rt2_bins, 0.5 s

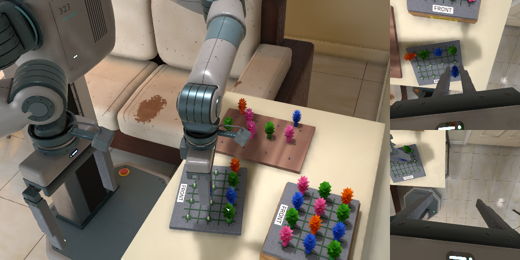R 489 -457 272, 0 0 -100, 0 -100 0, 128. L 589 -213 108, 0 0 -100, 34 -94 0, 26. Base. Camera 923 -758 867, -40 63 -66, 87 48 -7

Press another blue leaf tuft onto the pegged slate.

0 128 128 128 128 128 128 0 128 128 97 128 128 128 255 128 128 128
